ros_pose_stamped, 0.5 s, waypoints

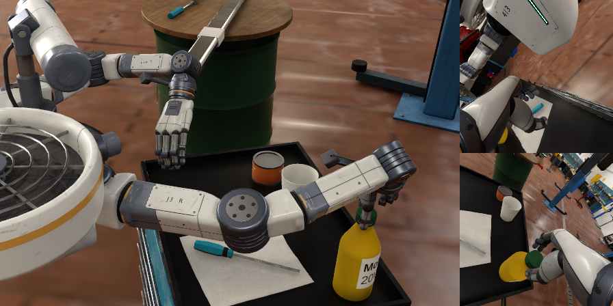R 530 -402 1122, 0 4 -100, 78 62 2, 49, tips 15 15 125, 24 79 126, 6 79 125, -10 40 66, -22 40 59. L 346 27 1085, 0 -20 -98, 82 56 -11, 53, tips 15 -13 124, 21 -81 126, 4 -80 125, -13 -80 121, -27 -82 109. Camera -227 -941 1829, 51 67 -54, 80 -59 3
right_pose: {position: {x: 0.5297, y: -0.4022, z: 1.1223}, orientation: {x: -0.436, y: -0.900, z: -0.017, w: 0.009}}
right_gripper: {position: 0.0492}
right_thumb: {thumb_x: 0.0154, thumb_y: 0.0147, thumb_z: 0.1246}
right_index: {index_x: 0.0238, index_y: 0.0786, index_z: 0.1257}
right_middle: {middle_x: 0.0062, middle_y: 0.0791, middle_z: 0.1253}
right_ring: {ring_x: -0.0100, ring_y: 0.0399, ring_z: 0.0660}
right_little: {little_x: -0.0215, little_y: 0.0395, little_z: 0.0592}
left_pose: {position: {x: 0.3457, y: 0.0274, z: 1.0850}, orientation: {x: 0.460, y: 0.882, z: -0.088, w: 0.044}}
left_gripper: {position: 0.0526}
left_thumb: {thumb_x: 0.0150, thumb_y: -0.0129, thumb_z: 0.1240}
left_index: {index_x: 0.0213, index_y: -0.0806, index_z: 0.1255}
left_middle: {middle_x: 0.0037, middle_y: -0.0803, middle_z: 0.1253}
left_ring: {ring_x: -0.0129, ring_y: -0.0804, ring_z: 0.1214}
left_little: {little_x: -0.0272, little_y: -0.0822, little_z: 0.1088}

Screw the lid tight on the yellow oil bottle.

right_pose: {position: {x: 0.5302, y: -0.4030, z: 1.1238}, orientation: {x: -0.430, y: -0.903, z: -0.015, w: 0.007}}
right_gripper: {position: 0.0395}
right_thumb: {thumb_x: 0.0154, thumb_y: 0.0197, thumb_z: 0.1246}
right_index: {index_x: 0.0238, index_y: 0.0726, index_z: 0.1257}
right_middle: {middle_x: 0.0062, middle_y: 0.0741, middle_z: 0.1253}
right_ring: {ring_x: -0.0101, ring_y: 0.0400, ring_z: 0.0652}
right_little: {little_x: -0.0213, little_y: 0.0395, little_z: 0.0594}
left_pose: {position: {x: 0.3454, y: 0.0272, z: 1.0852}, orientation: {x: 0.460, y: 0.882, z: -0.088, w: 0.044}}
left_thumb: {thumb_x: 0.0152, thumb_y: -0.0124, thumb_z: 0.1239}
left_index: {index_x: 0.0213, index_y: -0.0811, index_z: 0.1252}
left_middle: {middle_x: 0.0038, middle_y: -0.0804, middle_z: 0.1253}
left_ring: {ring_x: -0.0129, ring_y: -0.0801, ring_z: 0.1217}
left_little: {little_x: -0.0272, little_y: -0.0824, little_z: 0.1088}
